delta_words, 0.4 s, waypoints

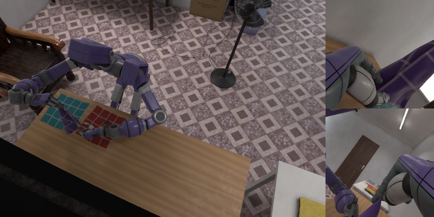R -534 1005 623, 70 70 -9, 70 -71 -9, 0, tips 5 52 120, 20 34 119, 6 47 62, -10 43 56. L -490 1221 605, -75 18 64, 65 0 76, 12, tips 15 -28 125, 15 -66 126, 7 -43 74, -10 -40 66. Base. Camera 2184, 1 86 52, 100 -1 0

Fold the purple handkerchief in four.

R right 0t511506499i500501500m500498501r500499500 L right 0 close 1t500499500i500500500m499500500r500500500
